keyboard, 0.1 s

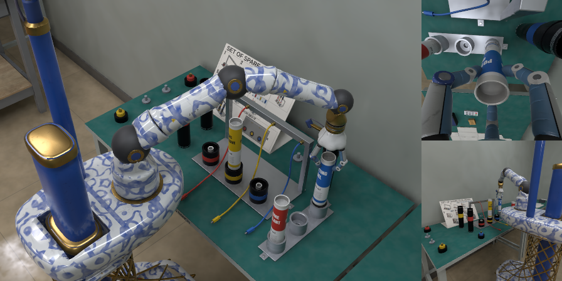R 372 1159 1145, -1 100 -1, 97 1 26, 39, tips 0 -26 146, 23 14 146, -25 16 146. Base. Camera 2132, 0 68 73, 100 0 0

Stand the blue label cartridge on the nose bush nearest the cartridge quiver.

> a13 r13 w1 x15
